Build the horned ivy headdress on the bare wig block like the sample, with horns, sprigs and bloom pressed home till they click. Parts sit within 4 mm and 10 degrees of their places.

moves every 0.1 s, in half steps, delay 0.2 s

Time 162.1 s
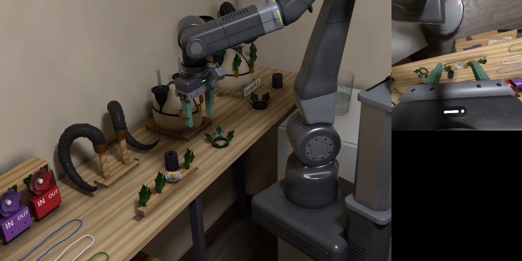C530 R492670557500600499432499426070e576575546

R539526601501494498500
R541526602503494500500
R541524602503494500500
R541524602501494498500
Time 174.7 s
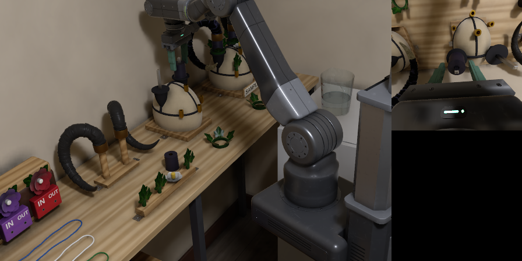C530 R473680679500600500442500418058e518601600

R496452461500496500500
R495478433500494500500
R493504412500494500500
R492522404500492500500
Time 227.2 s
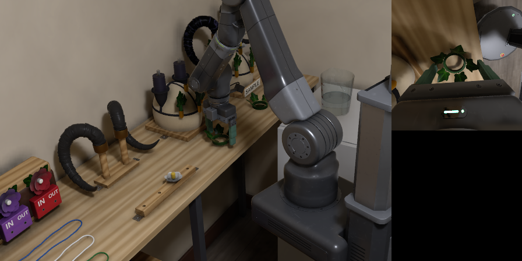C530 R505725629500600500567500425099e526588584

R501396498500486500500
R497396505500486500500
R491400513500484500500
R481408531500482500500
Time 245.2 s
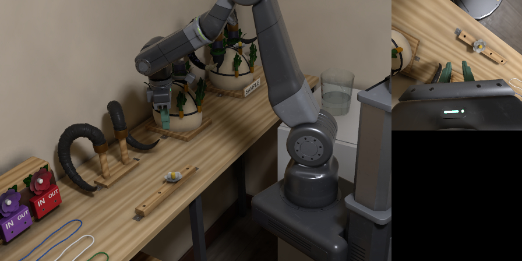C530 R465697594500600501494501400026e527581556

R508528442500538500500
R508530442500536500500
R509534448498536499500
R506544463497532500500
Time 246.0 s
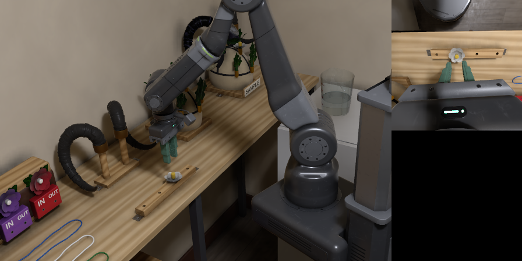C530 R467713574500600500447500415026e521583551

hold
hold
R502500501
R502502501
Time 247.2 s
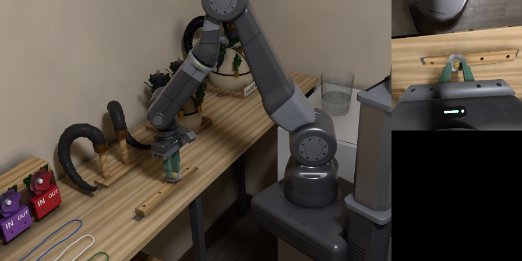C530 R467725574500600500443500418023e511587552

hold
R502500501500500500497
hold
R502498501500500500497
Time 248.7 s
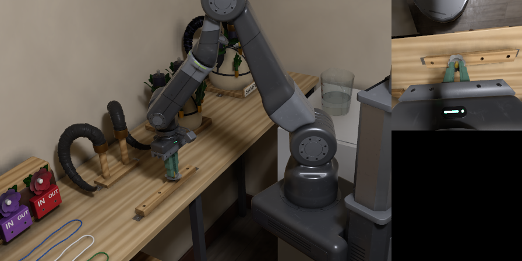C530 R467723574500600500443500418011e514586552

R506426533
R509430557500500500496
R511438576500500500509
R513446587500500500497
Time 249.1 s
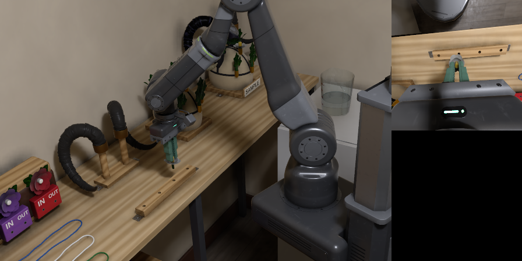C530 R468708579500600500443500418009e526581553

R513448590
R512448591
R512448591
R513448590501500498509
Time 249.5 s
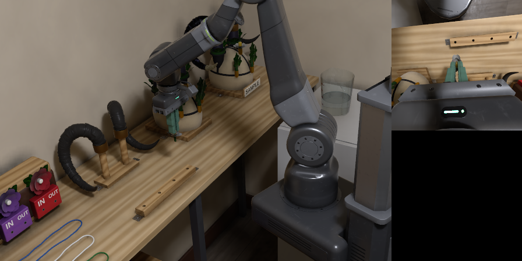C530 R471696598500600500443499418006e531579559

R513448590
R512448591500500500509
R512450591
R513458592
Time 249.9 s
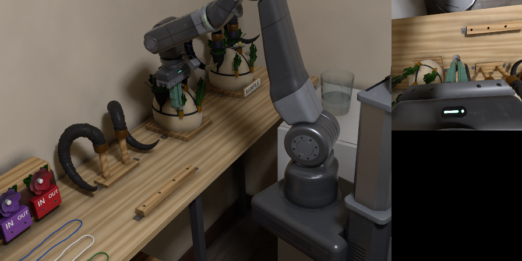C530 R473684618500600500443500418005e532580565

R512468594
R513484597
R513494600503500500509
R511506588
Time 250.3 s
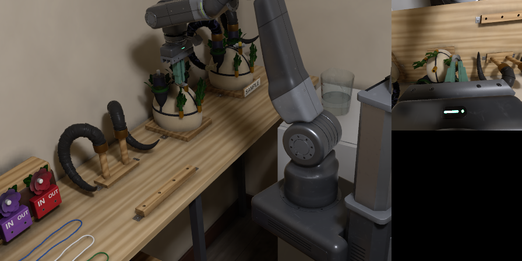C530 R476677636500600499443499418007e531582572

R511514568
R509518540
R503516517
R500508503
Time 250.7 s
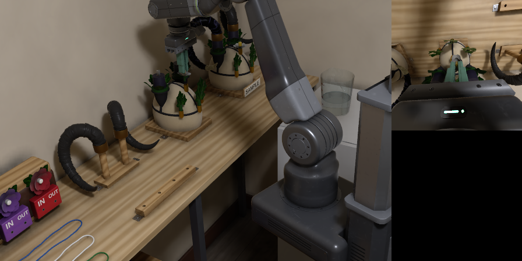C530 R478678656500600500443500418007e526587583

hold
R501500498
hold
hold
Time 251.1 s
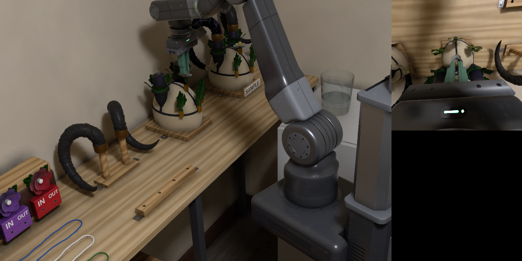C530 R478680658500600500443500418007e526589585

hold
R501500498
R501502498
R501506498
R501508498
R501510498
R502508497
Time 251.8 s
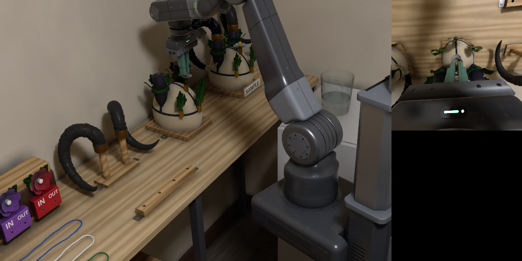C530 R478681658500600500443500418008e525589585

R504508498
R503508500
R501510498
R501508498
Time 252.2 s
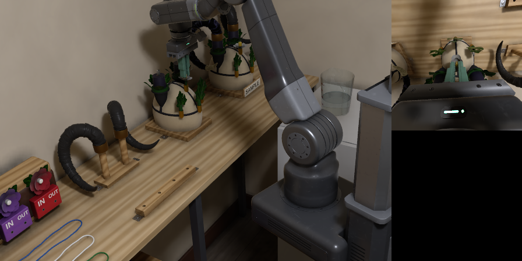C530 R479684658500600500443500418008e525589586

R501508498
R501508498
R501508498
R501510498
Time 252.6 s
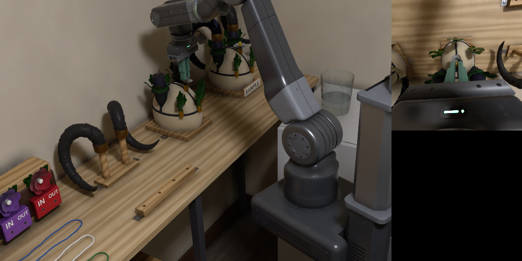C530 R478686658500600500443500418008e524590586

R501510498
R501514498
R502516497
R501498498500500500500
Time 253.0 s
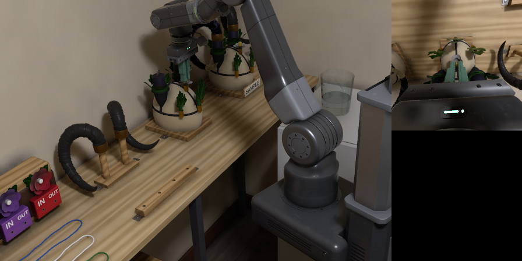C530 R478687658500600501443501418008e524590587

hold
hold
hold
hold
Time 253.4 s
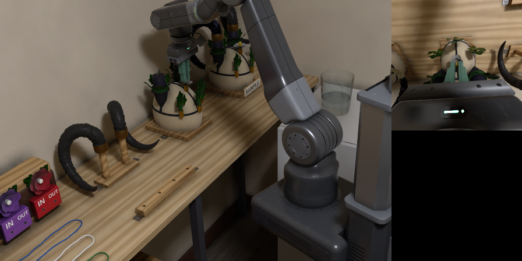C530 R478687658500600501443501418008e524590587

hold
R502498497500500500517
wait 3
R502498497
hold
hold
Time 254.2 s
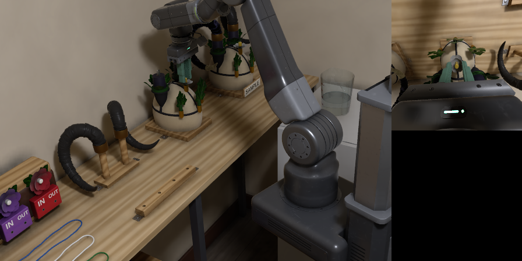C530 R478687658500600501443501418025e524590586

hold
R501486498
R498470496499502502540
R490458483500506503540
R474458467503512502540
R455474442507518505540
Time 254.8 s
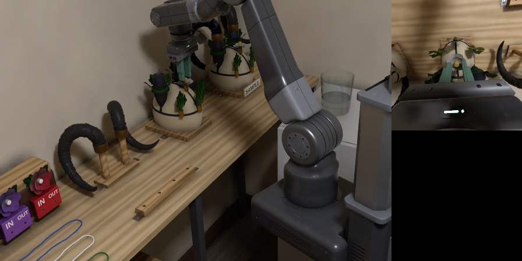C530 R478683657499600500442500419025e525588584

R439494426510522507531
R434504417510524507500
R432508416509524509500
R430510415509524509500
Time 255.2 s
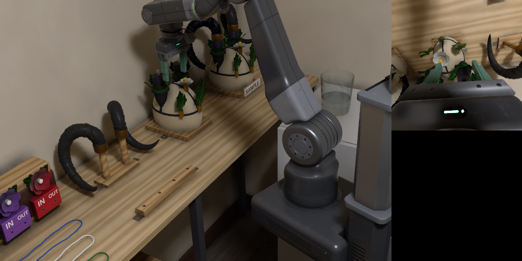C530 R467679645496600506431502428075e525585574

R432508416509526509500
R432508416509526509500
R432508416509524509500
R432508416509524509500
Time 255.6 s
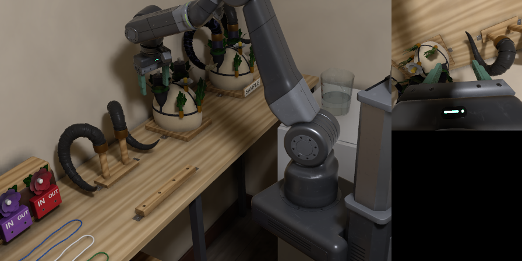C530 R451681626493599514418502443075e521584565

R434510417509526509500
R438514425509524509500
R446522438507520507500
R462538464505514506500
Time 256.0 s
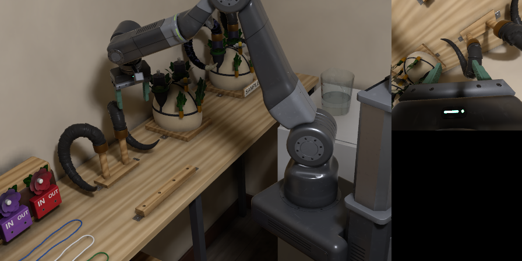C530 R436684608491597523409501459075e514586558

R478550490504508505500
R492542504500504503500
R498526506
R502512504
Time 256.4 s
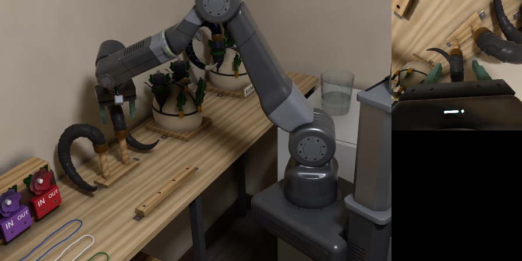C530 R428691602490596528405500468075e508590556

hold
hold
hold
hold
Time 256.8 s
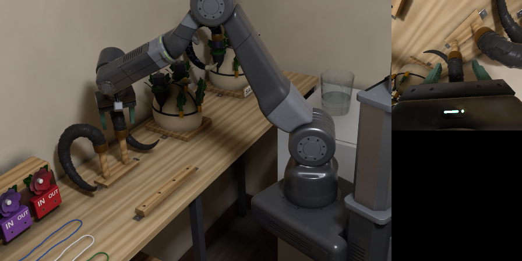C530 R427695603490596527405499468075e506591557

hold
hold
R503498502
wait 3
R503510502
R505522506
R505534511
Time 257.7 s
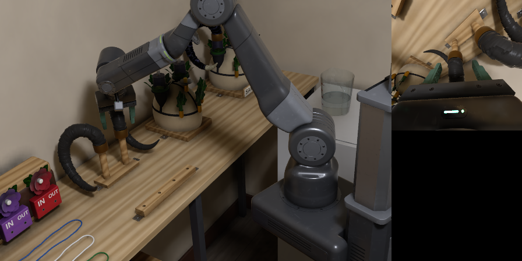C530 R427695603490596527405499468075e506591557

R504538512499500502460
R501530508499500502460
R501516506500500500460
R503506502
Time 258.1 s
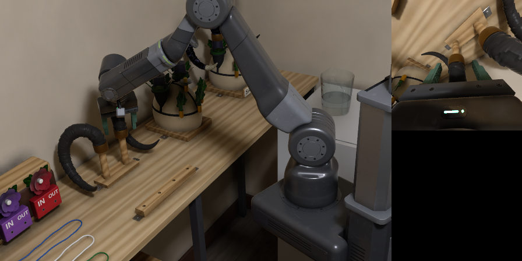C530 R428702605490596527405499468075e503593558

R504500501500500500460
R503498500500500500479
hold
hold
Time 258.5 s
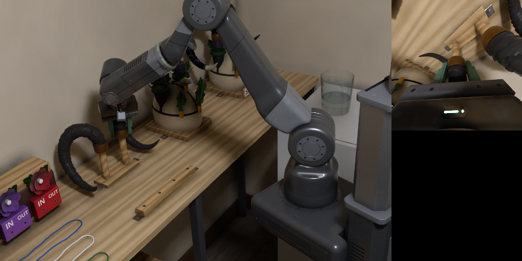C530 R427705606490596527405499468042e501594559

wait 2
R503492500
R503486500
R504468501
R504452501
R503428500502500501500
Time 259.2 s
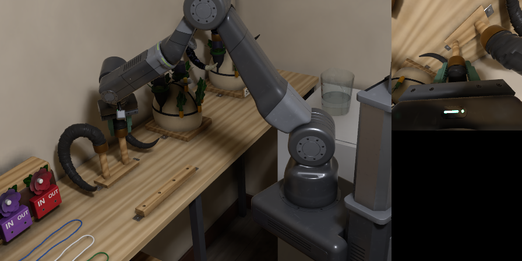C530 R427702606490596527405499468042e503593559

R503410500
R507400505502500501500
R510398514
R518404527502500501500
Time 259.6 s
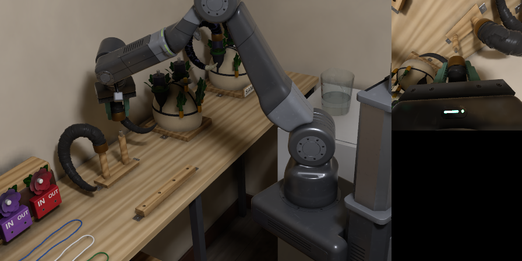C530 R428684606489595528405499468042e511588557

R527412541
R534416553503500500500
R538418558503500500500
R538418558
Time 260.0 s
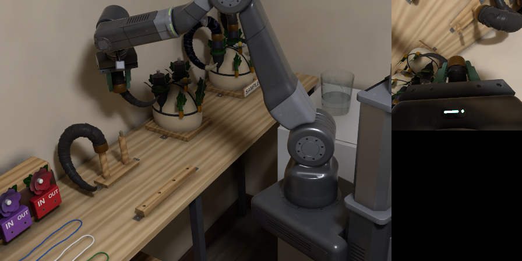C530 R433664615489595529405499468042e519584558

R538422561503500500500
R542438566504500501500
R547458572
R551478580
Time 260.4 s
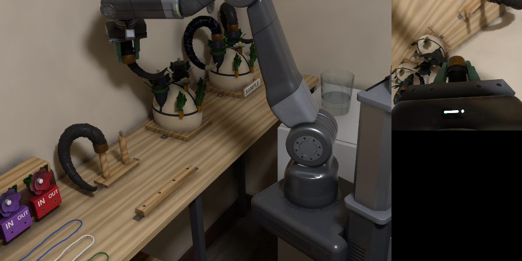C530 R441648628489595530405499468042e525582561

R554494587503502500500
R555502589504502501500
R555504589
R557502589
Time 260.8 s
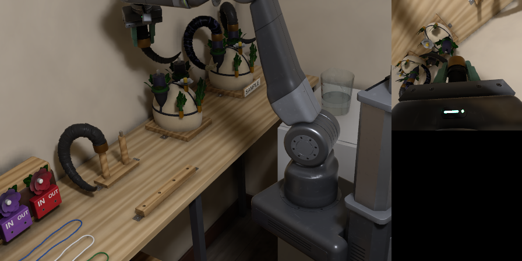C530 R451646644489594531405499468042e527582565

R557504589503500500500
R556504588504500501500
R554504587
R548514575503500500500
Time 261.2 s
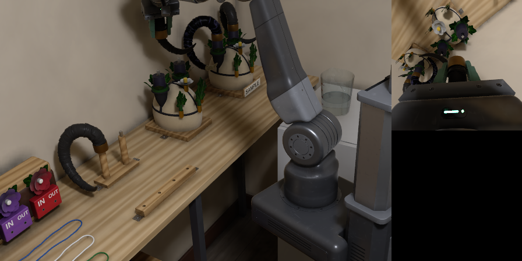C530 R464647666488594533405499468042e529584575

R538528561
R525550534503500500500
R512568514
R503574502502500501500
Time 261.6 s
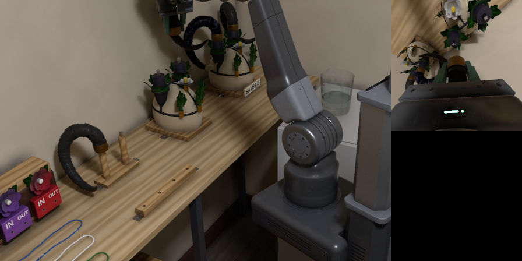C530 R473654680488593534405500468042e529586582

R501570498502500501500
R501552498
R501532498
R501514498502500501500
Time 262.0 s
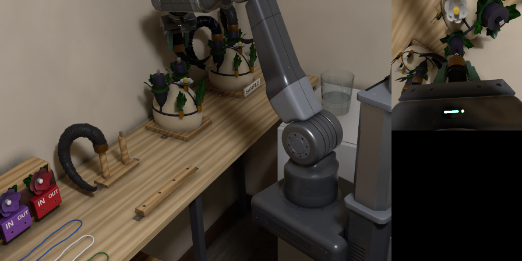C530 R473669680488593535405500468042e527588585

R502502497
hold
hold
hold
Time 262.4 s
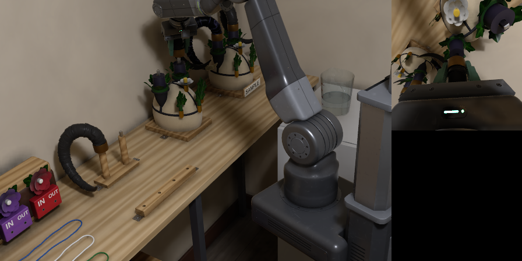C530 R473671680488593535405500468042e527588585

hold
R500498497
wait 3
R501500498
R501504498
R501508498
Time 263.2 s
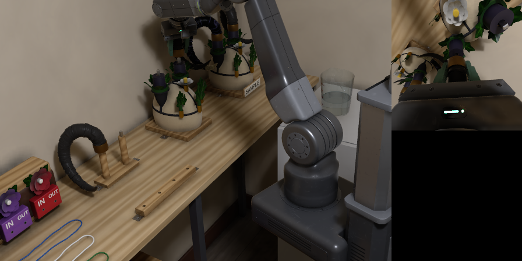C530 R473671680488593535405500468042e527588585

R501508498
R501508498
R501510498
R501510498
